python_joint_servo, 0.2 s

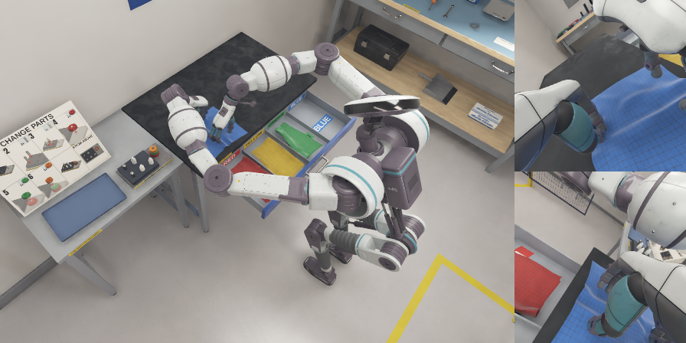R joints 131 15 -96 85 110 -51 -27, 733 212 868, 0 0 -100, 0 100 0, 61, tips 21 18 153, 30 98 155, 6 99 155. L joints 112 35 -63 62 105 -85 -65, 897 212 855, 0 0 -100, -1 100 0, 0, tips 19 -49 151, 27 -61 153, 6 -59 151. Torso joints 281. Base. Camera -5 928 2158, 31 -44 -84, -75 -66 7
right.servo_j([2.280, 0.268, -1.676, 1.491, 1.925, -0.898, -0.463])
right.gripper.move(0.061)
right.move_thumb(0.021, 0.018, 0.153)
right.move_index(0.030, 0.098, 0.155)
right.move_middle(0.006, 0.099, 0.155)
left.servo_j([1.960, 0.615, -1.104, 1.082, 1.831, -1.488, -1.143])
left.gripper.move(0.000)
left.move_thumb(0.019, -0.049, 0.151)
left.move_index(0.027, -0.061, 0.153)
left.move_middle(0.006, -0.059, 0.151)
torso.move(0.281)
base.move(0.000, 0.000, 0.000)

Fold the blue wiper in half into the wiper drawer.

right.servo_j([2.279, 0.267, -1.677, 1.492, 1.923, -0.896, -0.462])
right.gripper.move(0.045)
right.move_thumb(0.021, 0.025, 0.153)
right.move_index(0.030, 0.088, 0.155)
right.move_middle(0.006, 0.089, 0.155)
left.servo_j([1.960, 0.618, -1.103, 1.088, 1.832, -1.489, -1.139])
left.gripper.move(0.014)
left.move_thumb(0.021, -0.031, 0.153)
left.move_index(0.029, -0.080, 0.155)
left.move_middle(0.004, -0.085, 0.155)
